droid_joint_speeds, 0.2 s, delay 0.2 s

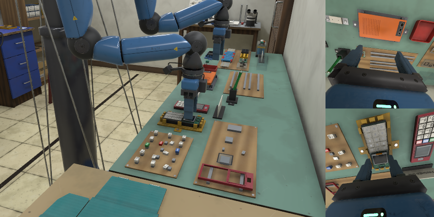R joints -25 0 96 0 -96 22, 407 -63 45, 1 0 -100, -5 100 0, 49. L joints 27 4 109 0 -112 -27, 407 383 137, 0 0 -100, 0 100 0, 94. Torso joints 775. Base. Camera 608 -871 440, -31 85 -42, 93 35 2

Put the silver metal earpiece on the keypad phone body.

[0.45, 0.37, -0.43, 0.00, 0.09, -0.24, 0.74, 0.00, -0.01, 0.01, 0.00, 0.00, 0.00, 0.00, 0.000, 0.000, 0.000, 0.00]
